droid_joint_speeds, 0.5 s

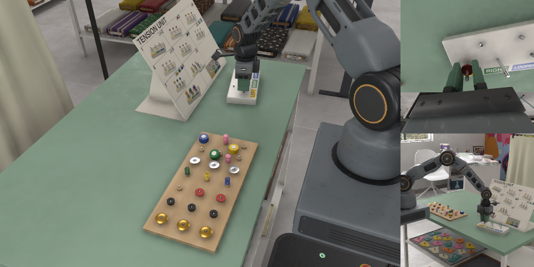R joints 41 53 85 1 42 -54, 457 -341 57, 1 0 -100, 21 -98 0, 22. Torso joints 496. Base. Camera 153 664 701, 33 -70 -63, -92 -40 -4

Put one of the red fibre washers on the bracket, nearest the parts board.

[0.00, 0.07, -0.03, -0.01, -0.02, 0.01, 0.61, 0.000, 0.000, 0.000, 0.000]
